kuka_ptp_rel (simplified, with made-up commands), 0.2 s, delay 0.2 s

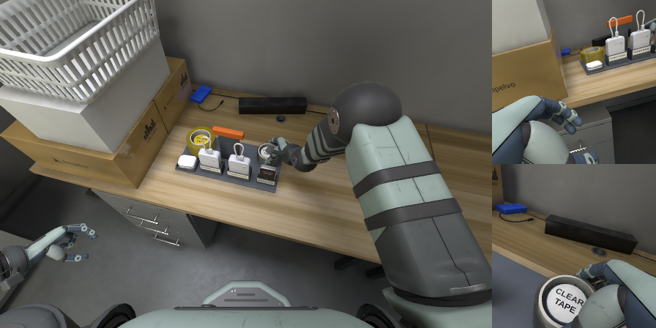R joints 108 -10 -4 91 -17 31 36, 594 -76 790, 15 55 -82, 96 -26 0, 75, tips 12 -6 105, 18 83 105, 3 82 106, -10 78 102. L joints 70 120 71 118 15 -27 -79, 268 401 837, 0 -57 -82, -100 2 -1, 35, tips 13 -16 104, 20 -63 105, 5 -63 105, -8 -34 55. Torso joints 702. Base. Head 0 56. Camera 124 2 1423, 56 0 -83, 0 -100 0

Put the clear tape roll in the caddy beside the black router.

R: PTP_REL {A1 3.70, A2 0.16, A3 0.02, A4 2.85, A5 -0.67, A6 -0.86, A7 -0.19}
R: GRIP(78.5)
R: SET_thumb({thumb_x -0.1, thumb_y -2.5, thumb_z -0.7})
R: SET_index({index_x 0.2, index_y 2.0, index_z -0.3})
R: SET_middle({middle_x 0.0, middle_y 2.3, middle_z 0.0})
R: SET_ring({ring_x -0.1, ring_y 2.4, ring_z 0.0})
L: GRIP(34.5)
